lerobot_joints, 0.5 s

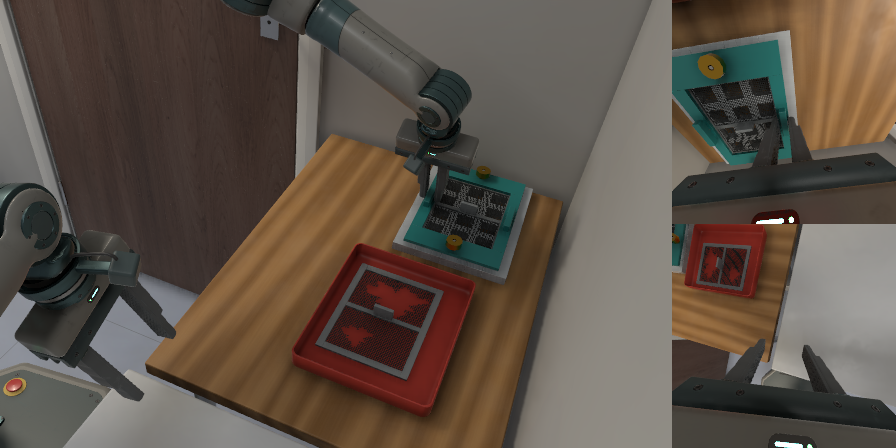R joints 54 30 -82 128 -137 87 97, 462 -27 896, 25 24 -94, -5 -97 -25, 69. L joints 64 37 -84 48 59 -72 -78, 722 534 799, 4 36 -93, -99 12 1, 17. Torso joints 810. Base. Camera 761 -406 1515, -17 73 -66, 96 27 6
{"right_j1.pos": 53.9, "right_j2.pos": 29.9, "right_j3.pos": -82.4, "right_j4.pos": 128.2, "right_j5.pos": -136.8, "right_j6.pos": 86.7, "right_j7.pos": 97.2, "right_grip.pos": 54, "left_j1.pos": 64.0, "left_j2.pos": 37.2, "left_j3.pos": -84.1, "left_j4.pos": 48.3, "left_j5.pos": 58.9, "left_j6.pos": -72.3, "left_j7.pos": -77.6, "left_grip.pos": 13, "t1.pos": 809.5, "forward.pos": 0.0, "left.pos": 0.0, "turn_left.pos": 0.0}

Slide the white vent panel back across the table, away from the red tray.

{"right_j1.pos": 53.9, "right_j2.pos": 29.9, "right_j3.pos": -82.4, "right_j4.pos": 128.2, "right_j5.pos": -136.7, "right_j6.pos": 86.7, "right_j7.pos": 97.2, "right_grip.pos": 54, "left_j1.pos": 64.1, "left_j2.pos": 37.0, "left_j3.pos": -84.0, "left_j4.pos": 48.2, "left_j5.pos": 58.7, "left_j6.pos": -72.1, "left_j7.pos": -77.5, "left_grip.pos": 28, "t1.pos": 809.5, "forward.pos": 0.0, "left.pos": -0.1, "turn_left.pos": 0.0}
